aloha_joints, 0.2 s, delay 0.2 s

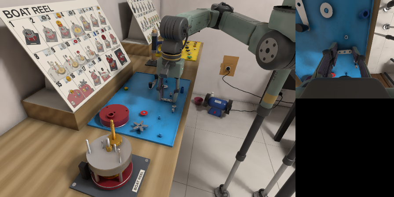R joints 80 95 -84 138 -83 90 -13, 542 -58 29, 0 0 -100, -95 32 0, 42. Torso joints 618. Camera 586 512 387, 5 -84 -55, -100 -6 1
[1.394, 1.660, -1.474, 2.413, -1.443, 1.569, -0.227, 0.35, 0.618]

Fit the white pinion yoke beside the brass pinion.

[1.389, 1.666, -1.434, 2.408, -1.409, 1.592, -0.225, 0.28, 0.619]
